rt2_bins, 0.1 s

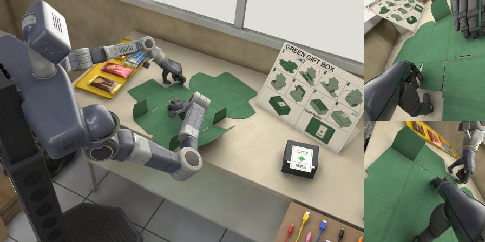R 526 -5 -4, 1 3 -100, 11 99 3, 96, tips 15 -37 105, 22 130 107, 4 131 108, -13 131 104, -30 124 84. L 653 211 -2, 8 -9 -99, -62 78 -12, 19, tips 17 -23 106, 17 -71 107, 6 -43 74, -9 -40 67, -22 -39 60. Base. Camera -228 -1014 1263, 43 56 -71, 81 -59 2

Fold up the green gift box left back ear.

0 128 128 128 128 128 128 0 128 128 128 128 128 128 128 128 128 128 128 128 128 128 128 128 124 128 128 128 128 202 128 129 129 128 128 128 128 128 128 128 128 128 128 128 128 128 128 128
